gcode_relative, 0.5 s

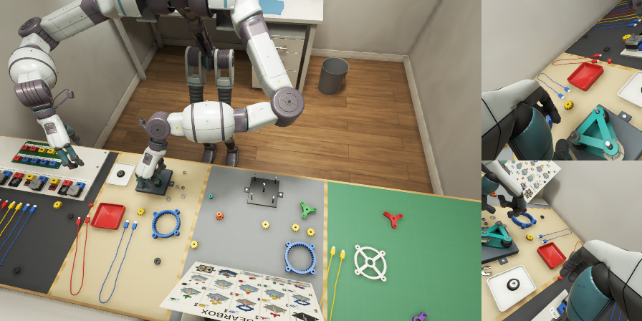R 651 -333 173, 0 -1 -100, 88 47 -1, 84, tips 21 6 153, 30 110 154, 6 110 155. L 681 -16 99, -1 0 -100, -95 30 1, 18, tips 24 -31 133, 26 -85 135, 9 -54 92. Base. Camera 1069 439 984, -51 -13 -85, -18 98 -4

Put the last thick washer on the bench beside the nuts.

T1 G91 G1 X0.0 Y0.0 Z0.0 A0.0 B0.0 C0.0 S83.8
T2 G91 G1 X-3.0 Y-12.3 Z-29.6 A0.1 B0.1 C1.3 S18.0
